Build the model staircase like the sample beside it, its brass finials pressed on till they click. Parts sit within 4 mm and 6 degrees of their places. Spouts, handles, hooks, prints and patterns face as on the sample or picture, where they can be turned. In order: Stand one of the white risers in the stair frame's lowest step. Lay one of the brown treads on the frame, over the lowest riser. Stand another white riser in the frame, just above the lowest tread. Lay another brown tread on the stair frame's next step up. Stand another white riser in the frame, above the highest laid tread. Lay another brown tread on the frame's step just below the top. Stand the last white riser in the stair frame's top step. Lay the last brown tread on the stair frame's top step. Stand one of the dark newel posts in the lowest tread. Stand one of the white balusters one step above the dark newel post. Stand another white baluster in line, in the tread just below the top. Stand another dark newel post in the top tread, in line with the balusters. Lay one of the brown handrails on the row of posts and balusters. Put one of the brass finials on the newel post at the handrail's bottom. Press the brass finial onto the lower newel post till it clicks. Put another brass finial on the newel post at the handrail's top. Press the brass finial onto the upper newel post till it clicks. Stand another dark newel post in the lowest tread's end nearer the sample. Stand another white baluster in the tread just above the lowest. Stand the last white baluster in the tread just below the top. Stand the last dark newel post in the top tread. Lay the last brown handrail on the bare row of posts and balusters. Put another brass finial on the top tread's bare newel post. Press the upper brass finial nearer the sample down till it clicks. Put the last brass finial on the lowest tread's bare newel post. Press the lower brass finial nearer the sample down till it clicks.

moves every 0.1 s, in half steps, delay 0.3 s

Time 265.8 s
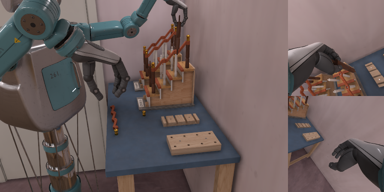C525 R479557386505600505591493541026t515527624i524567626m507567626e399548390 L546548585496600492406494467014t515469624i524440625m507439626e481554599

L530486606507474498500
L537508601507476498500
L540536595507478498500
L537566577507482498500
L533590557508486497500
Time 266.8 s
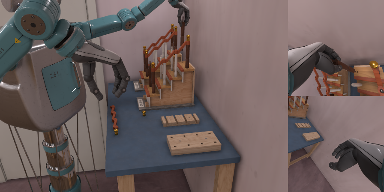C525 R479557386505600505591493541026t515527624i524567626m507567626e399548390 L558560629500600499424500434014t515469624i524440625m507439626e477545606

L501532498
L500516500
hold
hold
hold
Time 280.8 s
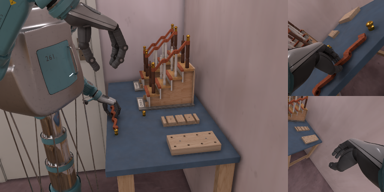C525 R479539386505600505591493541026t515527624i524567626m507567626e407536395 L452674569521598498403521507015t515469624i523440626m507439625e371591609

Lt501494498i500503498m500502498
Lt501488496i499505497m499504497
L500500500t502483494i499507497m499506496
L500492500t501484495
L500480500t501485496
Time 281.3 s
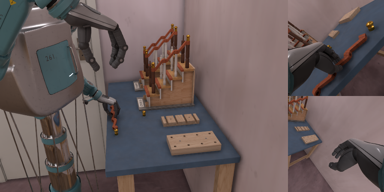C525 R479539386505600505591493541026t515527624i524567626m507567626e407536395 L452674569521598498403521507010t515469624i524444626m507444626e371591609

L508468499t501486496i498507498
L521456500
L541442498499498502500
L555432497497496503500
L569422499490494505500
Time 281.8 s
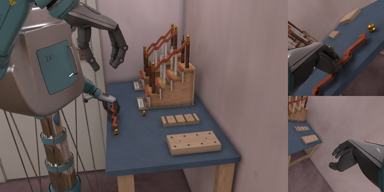C525 R479539386505600505591493541026t515527624i524567626m507567626e407536395 L453670569521598498403521507008t515467624i524444625m506444625e372589612

L577416503482490508500e579490552
L577414506470484514500e586482553
L577412508462478517500e582474549
L573410513457476519500e573464547
L567408518456476517500e561456545
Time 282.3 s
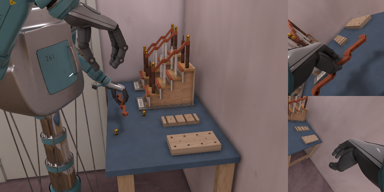C525 R479539386505600505591493541026t515527624i524567626m507567626e407536395 L468651569518598492402518500008t515467624i524444625m506444625e386588623

L556408527454476516500
L547406538453476518500
L536406550452476516500
L531410561453476515500e477462517
L528418574453476515500e463502494
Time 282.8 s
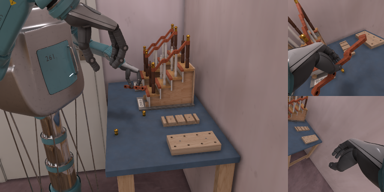C525 R479539386505600505591493541026t515527624i524567626m507567626e407537395 L486627572508591459403498477008t515467624i524444625m506444625e403577636

L527424582451478514500e471522485
L533432584450480512500e491518489
L542438583450480512500
L551442581449480514500
L560446578450482512500
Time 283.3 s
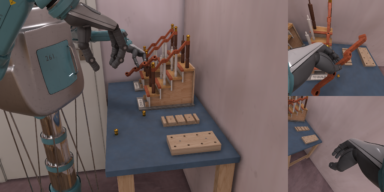C525 R479539386505600505591493541026t515527624i524567626m507567626e407536395 L494604588509566425411471464008t515467624i524444625m506444625e399571639

L567450576453484512500
L572456573457486510500
L579460571465488510500
L582468568475492508500
L578482562486496504500
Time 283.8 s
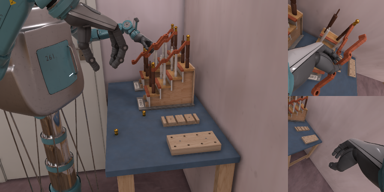C525 R479539386505600505591493541026t515527624i524567626m507567626e407536395 L509587609517528406422445469008t515467624i524444625m506444625e409572639

L568500556494498500500
L548524542
L530540526
L514540512
L505530504i499508497m500505498
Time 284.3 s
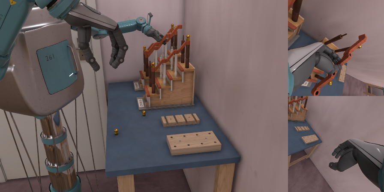C525 R479539386505600505591493541026t515527624i524567626m507567626e407536395 L529580625521509403426436478008t515467624i524444625m506444625e433563638

L502516501
hold
hold
hold
hold
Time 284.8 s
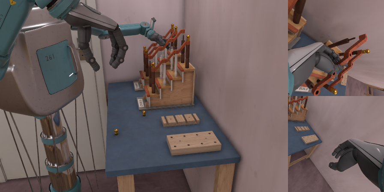C525 R479539386505600505591493541026t515527624i524567626m507567626e407536395 L533588629522509403426436478008t515467624i524444625m506443625e440563635

L500506500497498503500
L502514501495496506500
L502518501493498505500
L500518503
L500520500499500502500
L500522500
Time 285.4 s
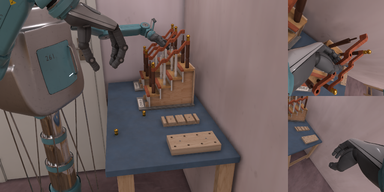C525 R479539386505600505591493541026t515527624i524567626m507567626e407536395 L533589629523508403428434478008t515467624i524444625m507443625e441564635

L500528500
L500530500t502485495
L500526500
L500520500
L500512500
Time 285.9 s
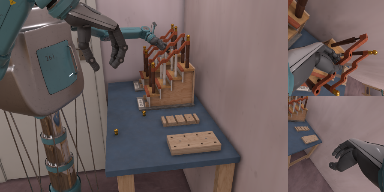C525 R479539386505600505591493541026t515527624i524567626m507567626e407536395 L533595629523507403429433479008t515467624i524444625m507443625e443566632

hold
hold
hold
hold
L500502500t501492498i499504499m500503499
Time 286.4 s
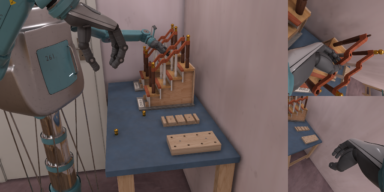C525 R479539386505600505591493541026t515527624i524567626m507567626e407536395 L533599629523507403429433479008t515467624i524444625m507443625e445567630

Lt499500500i500500501m500501500
Lt500501500i500499500m500499500
L500502500t500501500i500498500m500498500
Lt500501499i500497499m500497499
L500502503t500498500i500500499m500501500
L499500510t500504500i500495500m500495500
L496498517t500503500i500495500
L492496522t500509500i500489500m500489500
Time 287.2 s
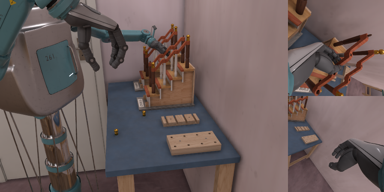C525 R479539386505600505591493541026t515527624i524567626m507567626e407536395 L533599629523507403429433479012t515469624i524442625m507442625e445567630

L486494522i500490500m500491500
L470488522t500504500
L453482520501500498500t500501500
L437478517503504497500
L429474515505508494500i499500500e419504533
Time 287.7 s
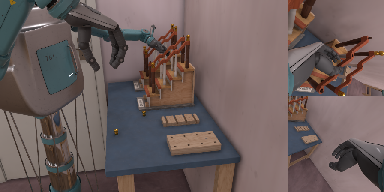C525 R479539386505600505591493541026t515527624i524567626m507567626e407536395 L531599634523507403429433479029t515476624i524433625m507432625e448565630

L419474512509512492500e417508526
L404476504516520487500
L400482490520526483500
L406496471524530478500
L421514448527536475500
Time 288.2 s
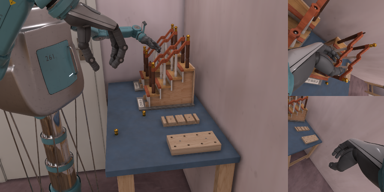C525 R479539386505600505591493541026t515527624i524567626m507567626e407536395 L515593638519510402426437479033t515477624i524429625m507430625e428566639

L439530426529540475500
L457544412529540475500
L469550407529540475500e471524485
L479554405528540474500e482520487
L483556403528542474500
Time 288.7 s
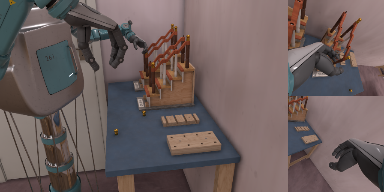C525 R479539386505600505591493541026t515527624i524567626m507567626e407536395 L491595628495532405410457490033t515477624i523429625m507430625e408573639

L486556403528542474500
L487556405529540472500
L486556403528540471500
L486556403528542471500
L483556403526542470500
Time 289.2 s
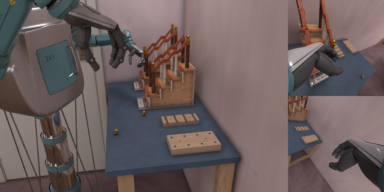C525 R479539386505600505591493541026t515527624i524567626m507567626e407536395 L484610603473559424404478517033t515477624i523429625m507430625e403579635

L483556403526542470500
L479558402526540470500
L476556403526540470500
L472556404525542468500
L470556406525542468500
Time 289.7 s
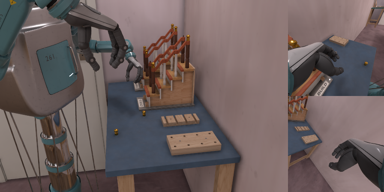C525 R479539386505600505591493541026t515527624i524567626m507567626e407536395 L480626579469583454413495550033t515477624i523429625m507430625e405584631

L465558406525540468500
L462556406523536470500
L459556407519530474500
L459556409515524479500e487550433
L460556415510518485500e478546431
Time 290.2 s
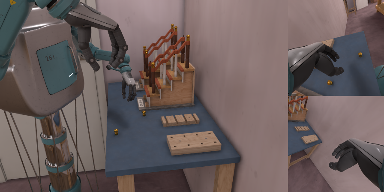C525 R479539386505600505591493541026t515527624i524567626m507567626e407536395 L473642554484598485438501578033t515477624i523429625m507430625e410591624

L462552425505512491500
L469548439502506494500
L477540456
L485532474
L494526492
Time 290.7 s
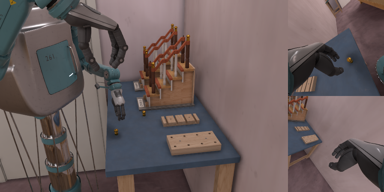C525 R479539386505600505591493541026t515527624i524567626m507567626e407536395 L463657532499600500455500589033t515477624i523429625m507430625e407603608

L500518500
hold
hold
hold
hold
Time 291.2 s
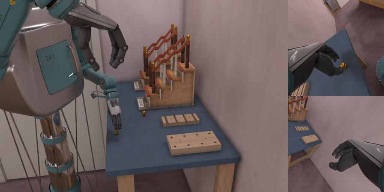C525 R479539386505600505591493541026t515527624i524567626m507567626e407536395 L460665525500600500456500590033t515477624i523429625m507430625e405606602

hold
L499508502
L497516500
L497526500
L499532502t500497500i500502500m500502500
L500530500t500495500i500504500m500504500
L500522500t500495500m500504500
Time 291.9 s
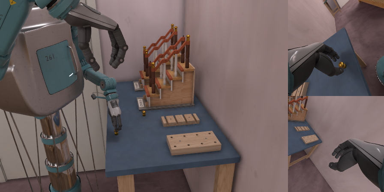C525 R479539386505600505591493541026t515527624i524567626m507567626e407536395 L460667526500600500456500590033t515477624i523429625m507430625e405606601

L500512500t500496500i500504500m500504500
Lt500496500i500504500m500504500
Lt500496500i500504500m500504500
L500498500502500501500t500496500i500504500m500504500
Lt500496500i500504500m500504500
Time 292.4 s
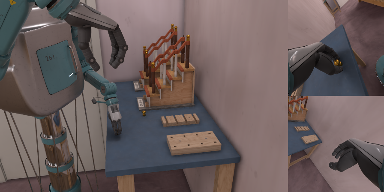C525 R479539386505600505591493541026t515527624i524567626m507567626e407536395 L459673526500600500456500590024t515472624i523433625m507434625e405606600

Lt500496500i500504500m500505500
Lt500496500i500504500m500505500
Lt500501500i500505500m499499500
L500502500t500496499i500501500m499501499
Lt500491497i500502499m499503498
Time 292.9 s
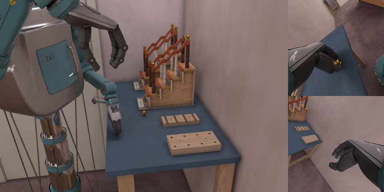C525 R479539386505600505591493541026t515527624i524567626m507567626e407536395 L459673526500600500456500590013t516467625i524439625m507439625e405606600

Lt501489497m500504499
Lt501492498
L500498500i499503499m500504499
L500492500
L502484501
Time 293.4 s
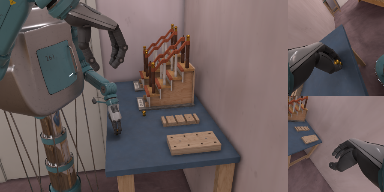C525 R479539386505600505591493541026t515527624i524567626m507567626e407536395 L459673526500600500456500590011t515466624i524440625m506440625e405606600

L505476504m500504498
L512470510
L523460522
L534450534
L546438548
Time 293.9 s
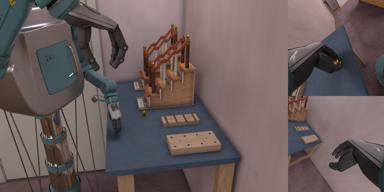C525 R479539386505600505591493541026t515527624i524567626m507567626e407536395 L460670526500600501456499590011t516466624i524440625m506440625e405606601

L555428555e537474545
L560422559500494500500
L563422559499490502500
L563422559499484502500t500491497i499505498m500505498
L563422559500478500500
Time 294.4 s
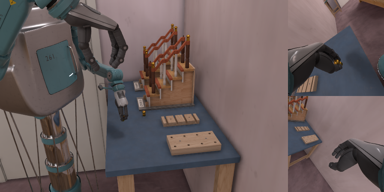C525 R479539386505600505591493541026t515527624i524567626m507567626e407536395 L470656536500600500456500590011t516466624i524440625m506440625e413601611

L561422558502472501500
L562420556502470501500t500493498i499503499m499504498
L564420555500468500500
L563420552500468500500e534484506
L565418551500468500500
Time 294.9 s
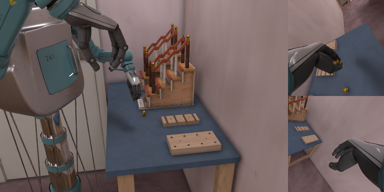C525 R479539386505600505591493541026t515527624i524567626m507567626e407536395 L486635552499600500441500581010t516465624i524441625m507440625e421594620

L565418551503468500500
L565418551503468500500
L565420551500468500500
L566420552500468500500
L566422555501468498500
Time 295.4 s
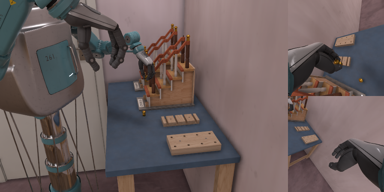C525 R479539386505600505591493541026t515527624i524567626m507567626e407536395 L503613566499600500421499561010t516465624i523440625m506440625e431588622

L568426559501468498500
L567432563501468498500
L566436567501468498500
L565440575501468498500
L564444579501470498500
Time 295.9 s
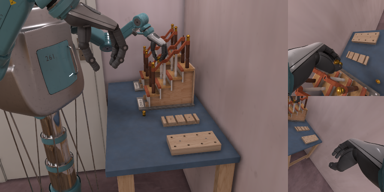C525 R479539386505600505591493541026t515527624i524567626m507567626e407536395 L521592580499600500406499535010t516465624i523440625m506440625e445578623

L563448580501470498500t500492498i500504499m500505498
L563452583501472498500t500491497i500505498
L563454586501476498500t500490497
L563456586501480498500m500506498
L562460585501486498500
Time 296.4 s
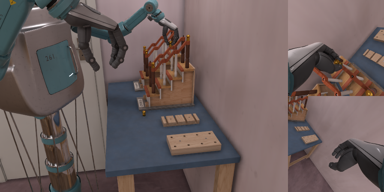C525 R479539386505600505591493541026t515527624i524567626m507567626e407536395 L538576600499600500400499507010t516465624i523440625m506440625e456566622

L555466577501492498500
L548474567
L535486551
L524498534
L514510517
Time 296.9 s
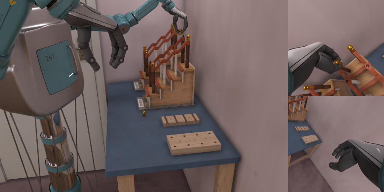C525 R479539386505600505591493541026t515527624i524567626m507567626e407536395 L554565622499600499400499491010t515465624i524441625m506440625e468551617

L506514505501500498500
L503512500
hold
hold
hold
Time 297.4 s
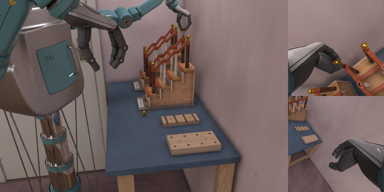C525 R479539386505600505591493541026t515527624i524567626m507567626e407536395 L559565631499600500400499490010t515465624i524441625m506440625e472544613

hold
L498502499503500497500
L498506496507500495500
L497512497507500495500
L497514497504500495500
L497516497
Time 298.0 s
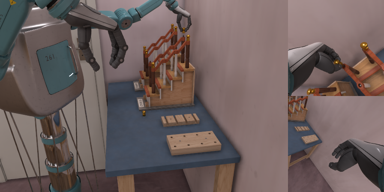C525 R479539386505600505591493541026t515527624i524567626m507567626e407536395 L559566630501600502400501490010t515465624i524441625m506440625e471545614

L498516499
L500516500
L500514500
L500508500502500501500
hold
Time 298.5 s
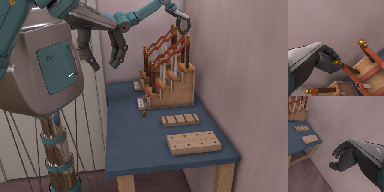C525 R479539386505600505591493541026t515527624i524567626m507567626e407536395 L559570630504600504401504490010t515465624i524441625m506440625e468551616

hold
Lt501493498i499503499m500505498
L500498500t500498499i500501499m500502499
Lt500501500i500499500m500499500
Lt500501500i500499500m500498500
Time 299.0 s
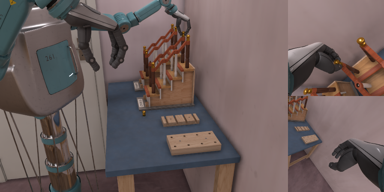C525 R479539386505600505591493541026t515527624i524567626m507567626e407536395 L559571630503600505401503490010t515465624i524441625m506440625e468551616

Lt500501500i500498500m500498500
Lt500502500i500497500m500497500
Lt500506500i500495500m500494500
Li500495501
L498492499m500497500
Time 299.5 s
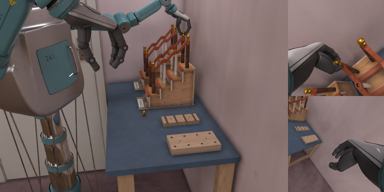C525 R479539386505600505591493541026t515527624i524567626m507567626e407536395 L559571630503600505401503490014t516467624i524439625m506438625e468551616

L498484499
L500476500496500502500
L500472503495500503500t500497500i500503500m500503500
L502474501495500503500t500496500i500505500m500505500
L500478500495500503500i500505500
